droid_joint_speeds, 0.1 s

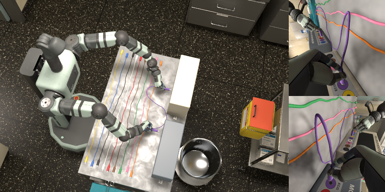R joints 104 -8 -24 69 -55 18 -84, 661 -112 53, 71 0 -71, 0 100 0, 0, tips 12 31 105, 14 47 106, 5 37 59, -9 34 52. L joints 103 21 7 65 -39 -9 -110, 676 200 53, 71 0 -71, 0 100 0, 0, tips 13 -32 105, 14 -48 106, 5 -37 58, -8 -35 52. Torso joints 750. Base. Camera 715 -696 2026, -7 38 -92, 97 25 2

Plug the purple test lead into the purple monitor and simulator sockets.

[0.00, 0.00, 0.00, 0.00, 0.00, 0.00, 0.00, 1.00, 0.000, 0.000, 0.000, 0.000, 0.000, 0.000, 0.000, 0.000, 0.000, 0.000, 0.000, 0.000, -0.12, -0.02, 0.05, -0.21, 0.00, -0.08, 0.07, 1.00, 0.000, 0.000, 0.000, 0.000, 0.000, 0.000, 0.000, 0.000, 0.000, 0.000, 0.000, 0.000, 0.000, 0.000, 0.000, 0.00]
